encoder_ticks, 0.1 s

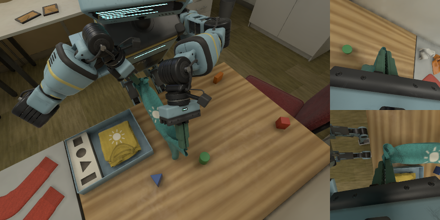R joints 134 48 -55 127 122 -98 -8, 356 -147 1003, 1 34 -94, 99 12 5, 4. L joints 144 -5 -87 63 73 -69 -103, 665 -138 998, 63 -28 -73, -4 -94 33, 3. Torso joints 255. Base. Camera 813 -259 1456, -51 24 -83, 52 85 -6
3576,2589,1426,3497,3435,932,1962,4,3684,1989,1062,2761,2883,1259,882,3,255,0,0,2048

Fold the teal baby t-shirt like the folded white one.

3575,2567,1391,3512,3409,953,1982,7,3675,2004,1048,2775,2891,1249,879,0,255,0,0,2048
